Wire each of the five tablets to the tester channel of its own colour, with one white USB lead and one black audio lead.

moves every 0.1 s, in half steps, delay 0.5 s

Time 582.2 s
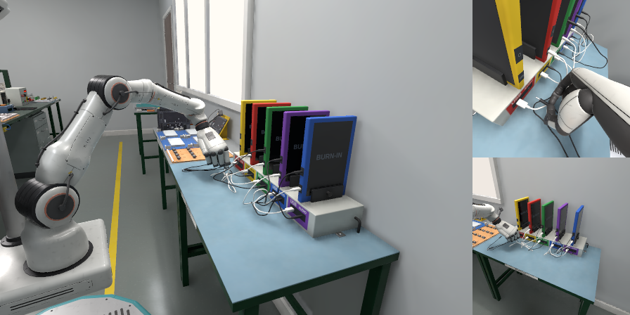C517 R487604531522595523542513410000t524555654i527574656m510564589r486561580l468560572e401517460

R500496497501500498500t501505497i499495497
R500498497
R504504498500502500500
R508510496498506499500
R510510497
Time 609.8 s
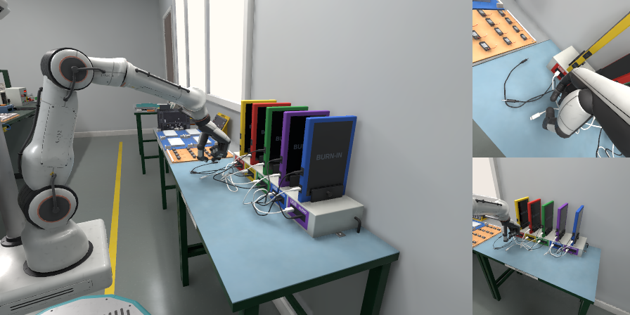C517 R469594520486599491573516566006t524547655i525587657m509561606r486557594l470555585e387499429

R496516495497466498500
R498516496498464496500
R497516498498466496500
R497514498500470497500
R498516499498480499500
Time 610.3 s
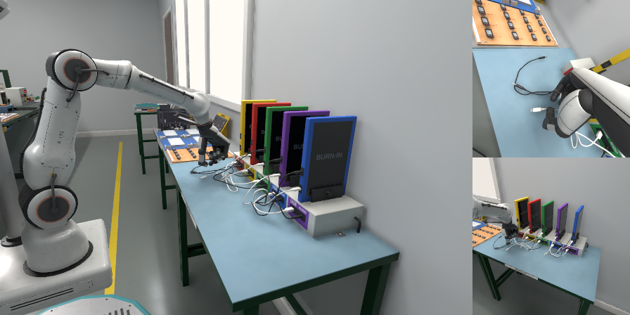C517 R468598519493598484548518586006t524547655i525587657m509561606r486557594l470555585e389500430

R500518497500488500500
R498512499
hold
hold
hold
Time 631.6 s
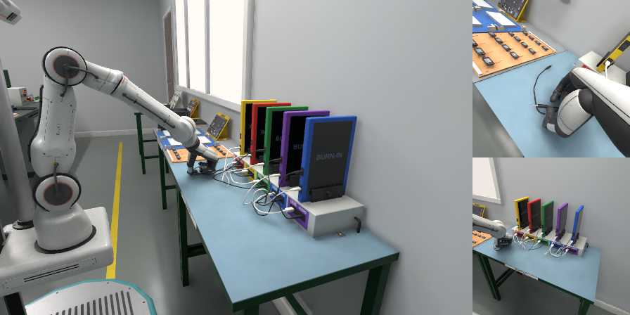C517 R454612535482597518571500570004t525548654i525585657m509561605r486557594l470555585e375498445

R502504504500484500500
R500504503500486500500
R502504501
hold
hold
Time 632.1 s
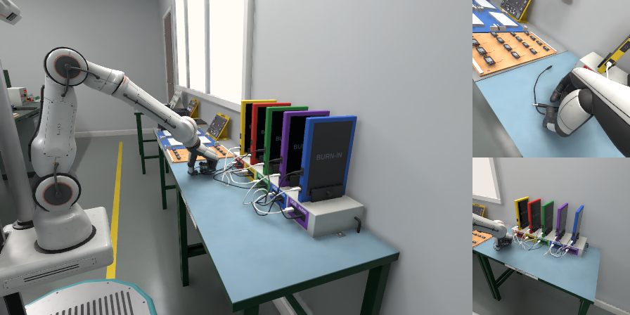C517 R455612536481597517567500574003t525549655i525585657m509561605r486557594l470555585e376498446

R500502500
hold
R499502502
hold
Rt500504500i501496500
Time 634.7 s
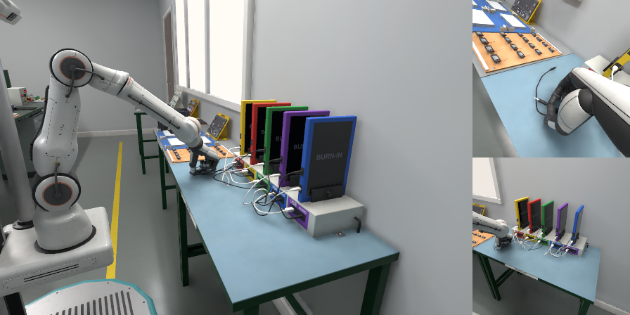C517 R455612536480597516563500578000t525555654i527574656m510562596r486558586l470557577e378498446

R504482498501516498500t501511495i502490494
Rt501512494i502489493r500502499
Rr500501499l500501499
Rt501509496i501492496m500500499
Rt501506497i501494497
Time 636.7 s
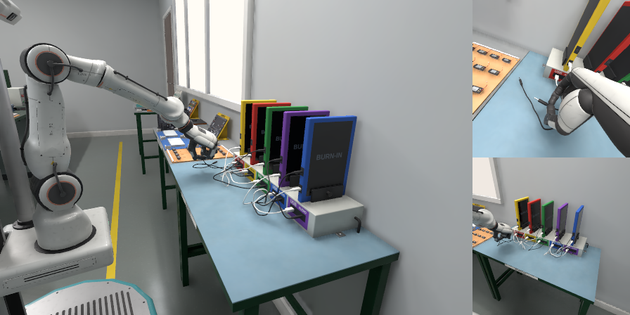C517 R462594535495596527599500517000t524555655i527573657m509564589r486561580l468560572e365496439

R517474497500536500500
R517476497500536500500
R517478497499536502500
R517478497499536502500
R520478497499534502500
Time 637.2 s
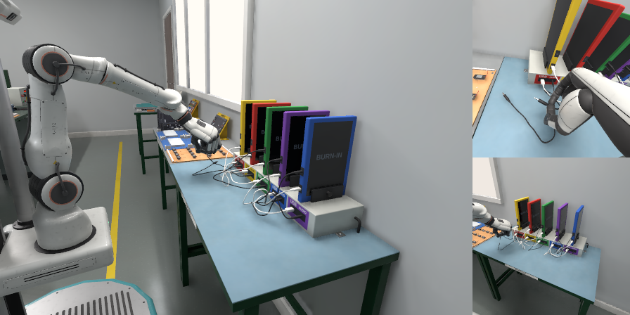C517 R467587535505596527599500483000t524555655i527573657m509564589r486561580l468560572e367496443

R520478497500534500500
R520478499500536500500
R520480499497536500500
R523482499497536500500
R524482500500534500500
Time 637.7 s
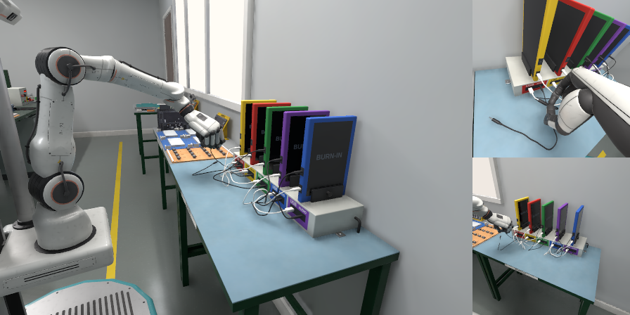C517 R473580534514596525587500451000t524555655i527573657m509564589r486561580l468560572e372498450

R525484503500534500500
R525486503500536500500
R527490504500534500500
R525492506500532500500
R523496506500526500500
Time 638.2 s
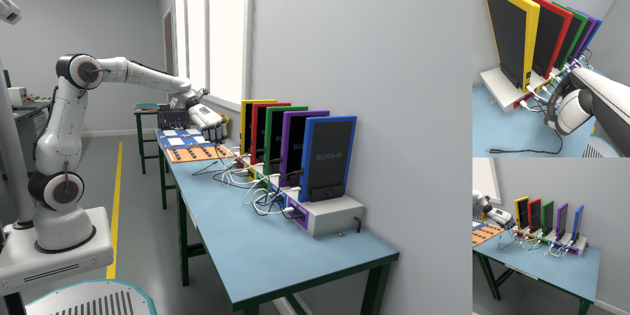C517 R479575534522596519566500425000t524555655i527573657m509564589r486561580l468560572e380502462

R523498506500516500500
R517498504
R509498501500502500500
R501498498500500500500t501512494i502489493
Rt501508496i502492496r500501499
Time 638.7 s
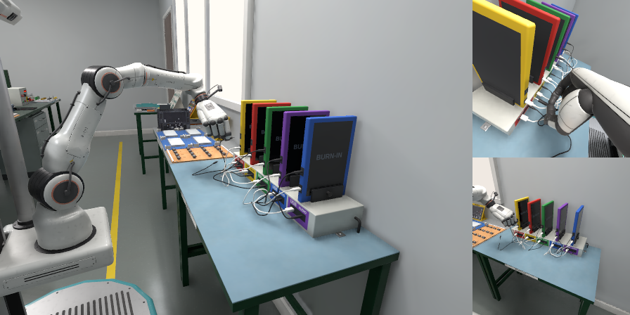C517 R486572535527596511539500408000t524555655i527573657m509564589r486561580l468560572e390512475

Rt501507497i501494497
R501498498
R503498502i501494496
R507498505
R507498505
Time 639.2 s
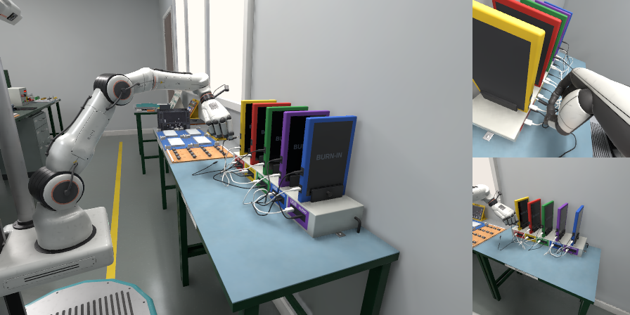C517 R489572536527596510534500406000t524555655i527573657m509564589r486561579l468560572e393514477

R504496501
R504496498501500498500
R504496498
R501496498t501508496i501492496
R498496499t501507496i501493496
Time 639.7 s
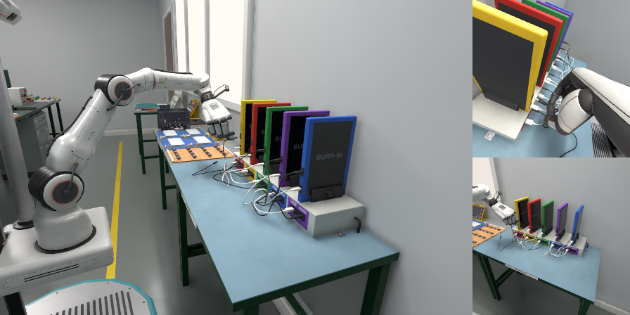C517 R491572538527596510534500406000t524555655i527574657m509564589r486562579l468560572e394516479

R498496499
R498494499
hold
R498494499
R501492498
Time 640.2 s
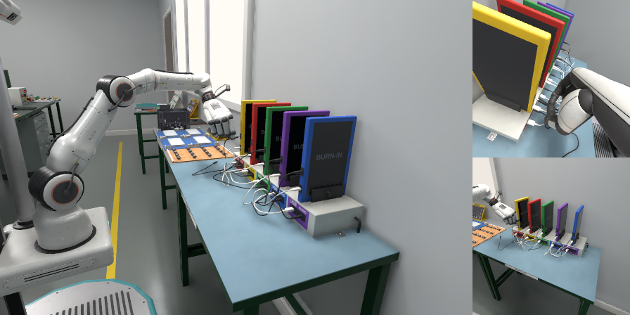C517 R491571538528596510534500406000t524555655i526574657m509564589r486562579l468560572e394516479

R502492497
R503492495
R503492495
hold
Ri502492495
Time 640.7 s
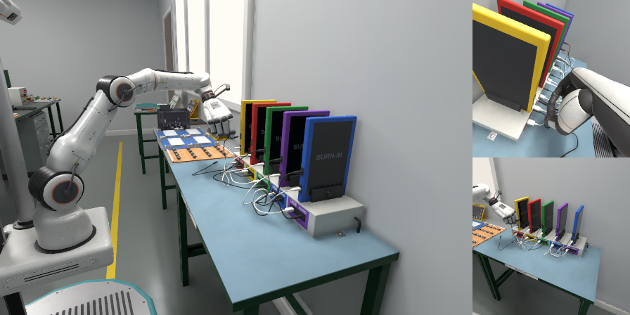C517 R491570538528596510534500406000t524555655i526574657m509564589r486562579l468560572e394516479

Rt502509496i502491495
Rt502510495i502490494
R501498498t503516492i503485490m500499502r500499501l501499501
R504498501t504524486i505478484
R509498501t505527484i506475482m500500501
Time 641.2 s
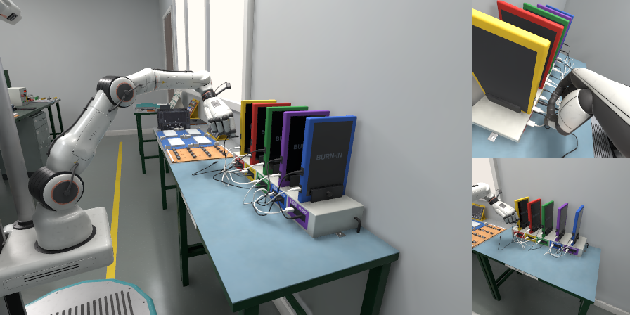C517 R492569538528596510534500406000t524555655i527574657m509564589r486562579l468560572e395516479

R510498502
R510496502i506474481m500501499r499501499
R510496502t505527483
R513496502
R515496503
R514496505
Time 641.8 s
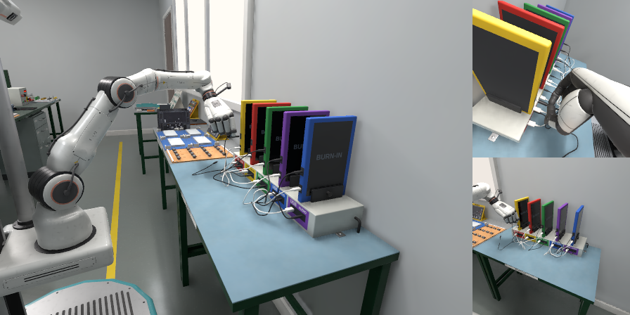C517 R493569538528596510534500406000t523556655i526574658m509564590r486561580l469559573e396517480

R514496505
hold
R515498503
hold
hold
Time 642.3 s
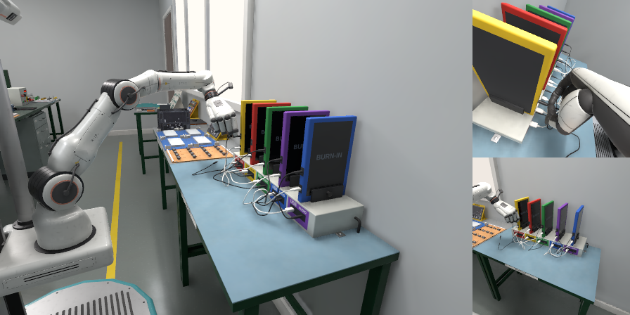C517 R494569539527596510534500406000t522556655i526574658m509564589r485561580l469559573e397519482

R508500499t506524485i506475482m500500501r500499500
R505500493t504513491i503487489m500501504r500499502l501499502
R500500493t503499497i500503496m500496509r500497509l501497508
R500498493t502493500i499509499m500498513r500497512l501497510
R497496493t500492501i496510500m500498511
R492496494t500493501i498507501m500500503r500498504l501500505
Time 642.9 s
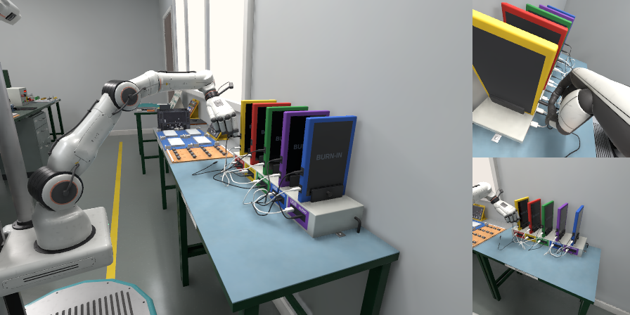C517 R494569539528596510534500406000t522556655i526575658m509564589r485561580l469559573e397519481

R489488495t500498500i499502500m499500503r500500502l501500502
R485482497t500499500i500501500
R465480507500494500500
R443484521499486502500
R431496542499476502500
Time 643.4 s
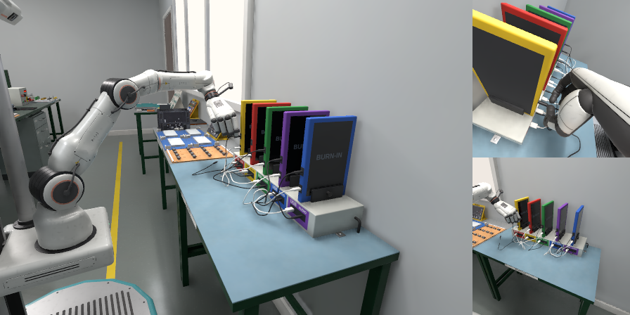C517 R494569538528596510534500406002t524550655i526584657m509561604r486557592l469556583e396517480

R433514560499470502500
R438536567499468502500
R447556561500466503500
R461572548500466503500
R471584538502466501500
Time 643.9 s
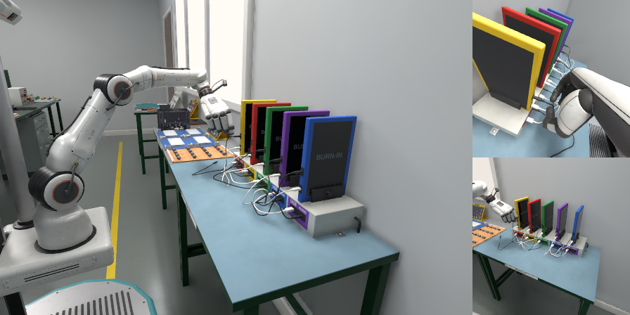C517 R485565541527596512541500409004t524548655i525586657m508561605r486557593l470556585e389513477

R479594529502466501500
R482592522502466501500
R488578514502472501500
R494560505502480501500
R500530500502490501500
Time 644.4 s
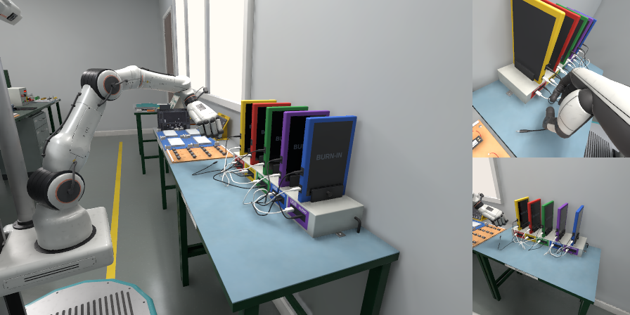C517 R471580558521596517567499426005t524548655i525586657m508561605r486557593l470556585e383510477

R501508496502496501500
hold
hold
R501498498
hold
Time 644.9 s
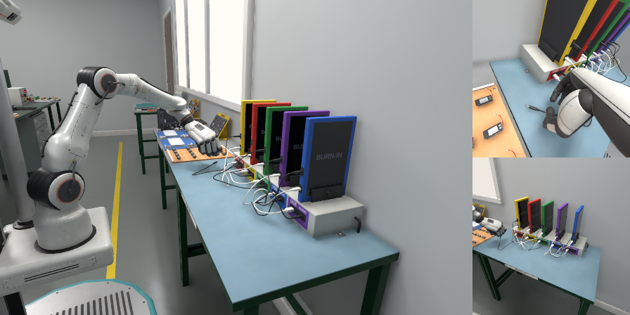C517 R467601563515597521583499445005t524548655i525586657m508561605r486557593l470556585e382509476

R501498498
hold
R501498498
hold
hold
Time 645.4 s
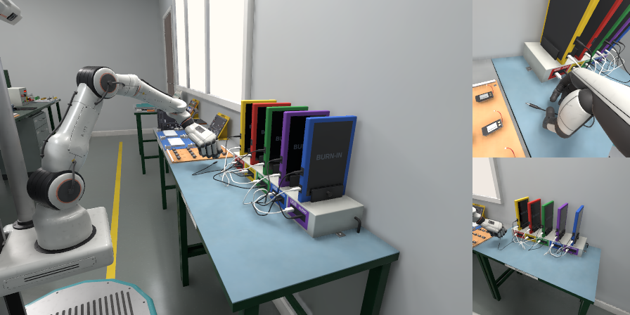C517 R467602563514597522584500446005t524548655i525586657m508561605r486557593l470556585e382509476

hold
R507506517
R516518533500502500500
R512536525
R505542506
R500534497
R498522496
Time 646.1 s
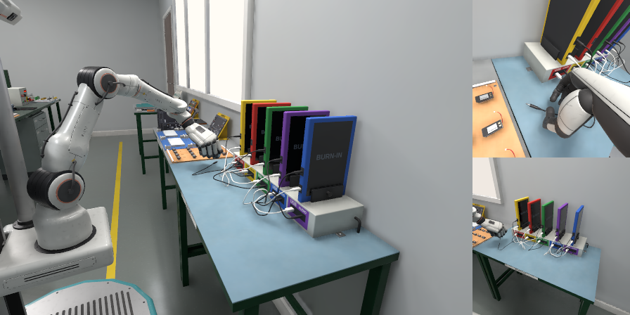C517 R468603566514597522584500445005t524548655i525586657m508561605r486557593l470556585e382510477

hold
R500500497
hold
hold
hold
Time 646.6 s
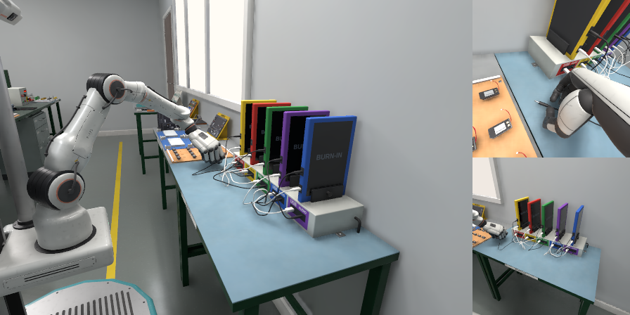C517 R469612568514597521583500445005t524548655i525586657m508561605r486557593l470556585e385514482

hold
R498498499
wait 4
R500500497
R500502497
R500504497
Rt500506500i500495500
Rt500505500
Ri500495500
R498502499t500503500i500495500
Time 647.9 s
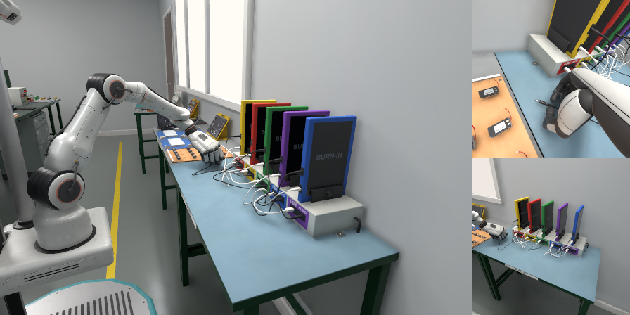C517 R469612568514597521583500445005t524548655i525586657m508561605r486557593l470556585e385515483

Ri500495500
Rt500503500i501495500
Rt500503500i501495500
Rt500503500i500495500
Rt500499500i500499500
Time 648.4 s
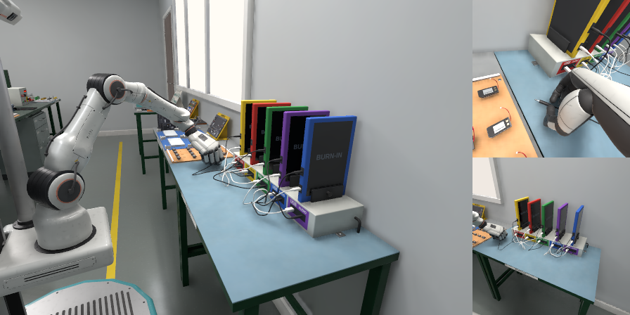C517 R470612568514597521583500445000t524553654i526582657m509561605r486557593l470556585e385515483

Rt501503498i501496497m500501499r500500499l500500499
Rt502508496i502492495m500500496r500500496l501500496
Rt502511495i502489494m500500495
Rm500500495r500500496l501501496
Rm500500495r500500496l501501496
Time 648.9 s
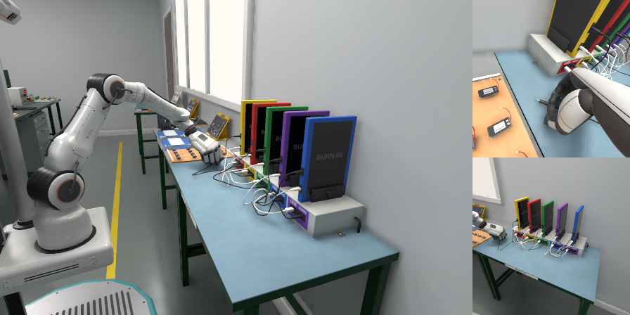C517 R469612568514597522583500445000t524555655i526577657m509561605r486557593l470556585e385515483

Rt501511495m500500496r500501496
Ri501490494m500500496r500501496l500501497
Rm500500496r500501496l500501497
R500490497m500500496r500501496l500501497
R500476497500502500500m500500496l500501497
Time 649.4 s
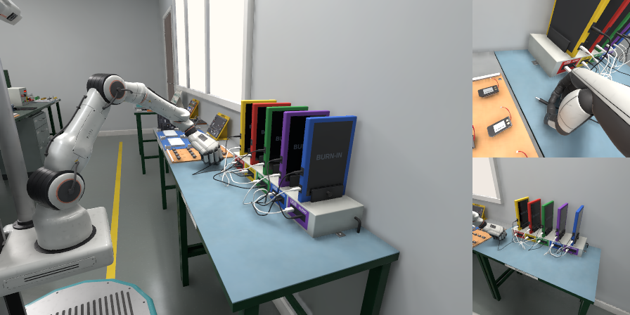C517 R469613568514597521583500445000t525556654i527575656m509562599r486557588l470556580e385515483

R497452493501506498500t502509496i502491496m500501497r499502498l500501497
R492430484501512498500t501506497i501494497m500501497r499502498l500501498
R485418470500514500500t501505498m500502498
R478414455500516500500r500502498
R477416442500518500500t501507497i501493497r500502499
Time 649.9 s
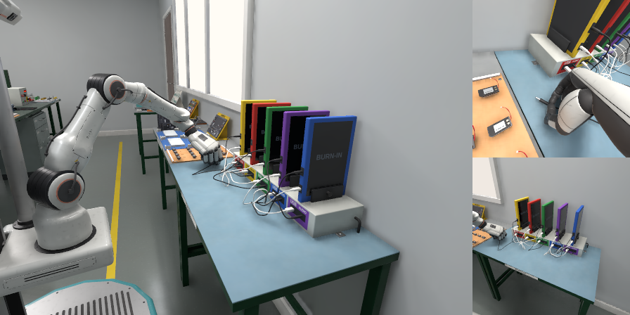C517 R469612568514597521583500445000t524556654i526575656m509562592r486558582l469558575e385514482

R480420435500520500500t501508496i501492496
R490426427500520500500t502510495i502491495
R500430420500518500500t502511494i502490494
R510438416499518502500t502512494i502489493
R520444416499518502500
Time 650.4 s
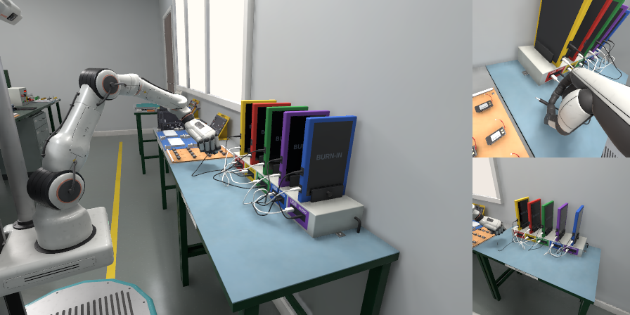C517 R465590559518596520575500434000t524556654i526575657m509564589r486561579l469559572e380508474

R532452413498520499500
R539458410498520499500
R549472413498518499500
R560488418498518499500
R568504421498520499500
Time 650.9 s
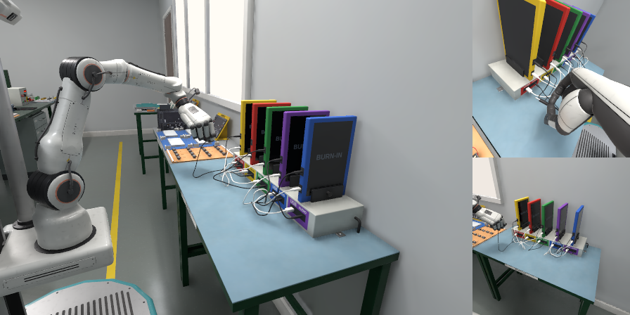C517 R466574541521596519564501423000t524556654i526575657m509564589r486561579l469559572e376501461

R571512428498520499500
R575518443498518499500
R578520462498516499500
R566516483500514497500
R549508500
